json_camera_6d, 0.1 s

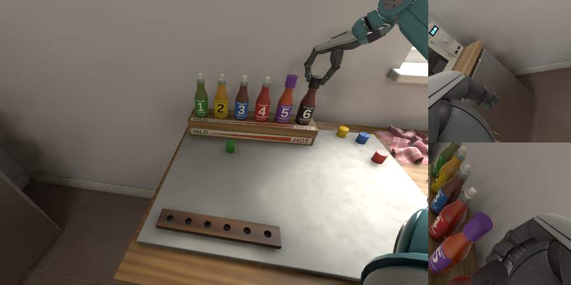R 314 -196 578, -3 75 66, -65 -52 56, 22, tips 14 28 124, 25 64 126, 6 65 125. L -486 153 7, 0 78 63, 58 51 -63, 96, tips 15 12 123, 21 -106 124, 4 -106 125. Base. Head -36 39. Camera 446, 0 -78 -63
{"right": {"position": [0.314, -0.196, 0.578], "rotation": [-0.762, 0.406, -0.504, -0.646, -0.519, 0.560], "gripper": 0.022, "thumb": [0.014, 0.028, 0.124], "index": [0.025, 0.064, 0.126], "middle": [0.006, 0.065, 0.125]}, "left": {"position": [-0.486, 0.153, 0.007], "rotation": [0.814, -0.365, 0.452, 0.581, 0.511, -0.634], "gripper": 0.096, "thumb": [0.015, 0.012, 0.123], "index": [0.021, -0.106, 0.124], "middle": [0.004, -0.106, 0.125]}, "base": [0.000, 0.000, 0.000], "head": [-0.620, 0.676]}

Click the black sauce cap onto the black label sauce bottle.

{"right": {"position": [0.314, -0.201, 0.573], "rotation": [-0.762, 0.406, -0.504, -0.647, -0.520, 0.558], "gripper": 0.007, "thumb": [0.017, 0.050, 0.117], "index": [0.023, 0.052, 0.122], "middle": [0.006, 0.055, 0.121]}, "left": {"position": [-0.486, 0.153, 0.007], "rotation": [0.814, -0.364, 0.452, 0.581, 0.511, -0.634], "gripper": 0.096, "thumb": [0.015, 0.012, 0.123], "index": [0.021, -0.106, 0.124], "middle": [0.004, -0.106, 0.125]}, "base": [0.000, 0.000, 0.000], "head": [-0.620, 0.676]}
